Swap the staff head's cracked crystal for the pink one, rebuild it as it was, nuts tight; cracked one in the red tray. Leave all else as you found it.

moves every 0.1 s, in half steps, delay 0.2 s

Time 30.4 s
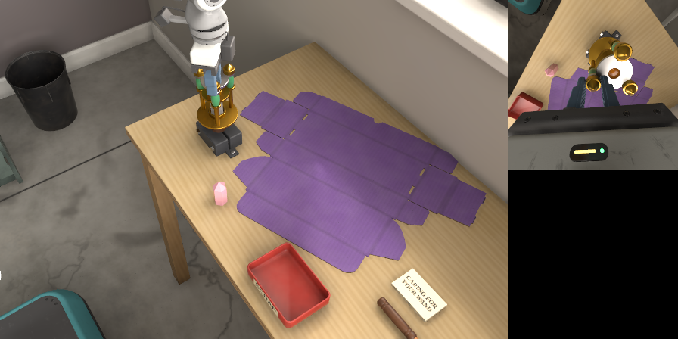C552 R478687448500600500508500600024e407589403

hold
hold
R500500500500500500500
R500496500500506500500
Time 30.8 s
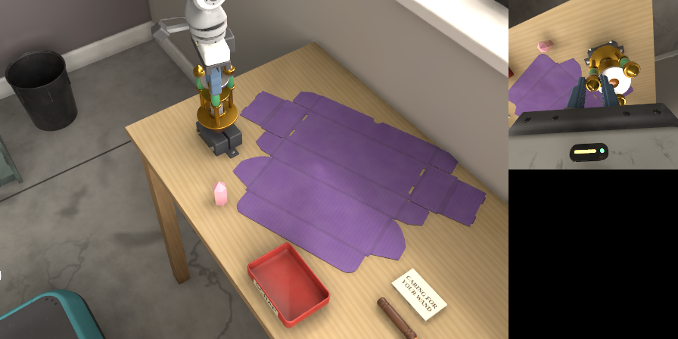C552 R478686448500600500466500594024e407589402

R501482499500542500500
R503466494500582500500
R510466479503604500500
R520480461503606500500
R532514438501606501500
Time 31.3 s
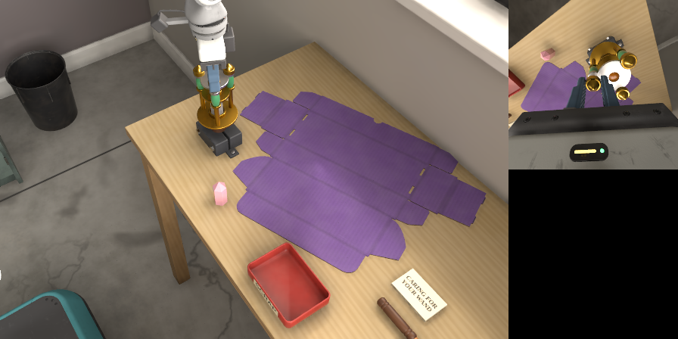C552 R479683448500600500494500600024e406588402

R539544426499606501500
R542568420499608501500
R542576420500608500500
R539582423500608500500
